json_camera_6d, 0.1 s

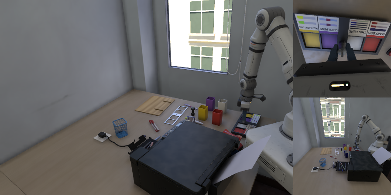R 599 122 1324, 9 90 43, -44 42 -79, 22. Base. Camera 785, -9 -90 -43
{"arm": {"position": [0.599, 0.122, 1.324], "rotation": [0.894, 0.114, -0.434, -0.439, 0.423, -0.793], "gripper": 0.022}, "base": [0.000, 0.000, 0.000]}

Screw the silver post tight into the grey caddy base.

{"arm": {"position": [0.598, 0.122, 1.324], "rotation": [0.843, 0.158, -0.515, -0.530, 0.409, -0.743], "gripper": 0.000}, "base": [0.000, 0.000, 0.000]}
